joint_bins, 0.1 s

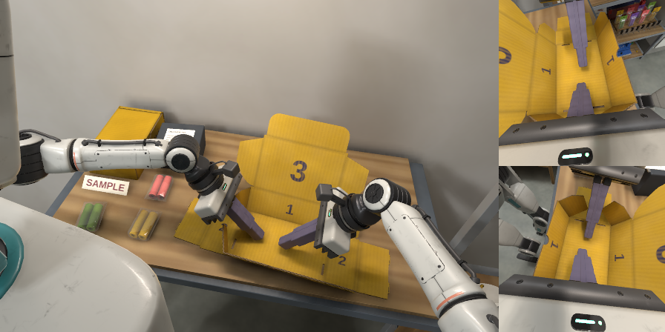R joints 64 58 -74 91 110 -69 -73, 467 -197 846, -4 59 -81, 99 11 3, 0. L joints 64 15 -78 85 79 -55 -23, 472 -127 833, 5 -63 -78, -100 -8 0, 0. Torso joints 341. Base. Camera 22 -256 1517, 67 23 -71, 36 -93 4

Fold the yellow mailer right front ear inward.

131 141 132 137 127 125 128 0 128 128 128 128 128 128 128 0 128 128 128 128
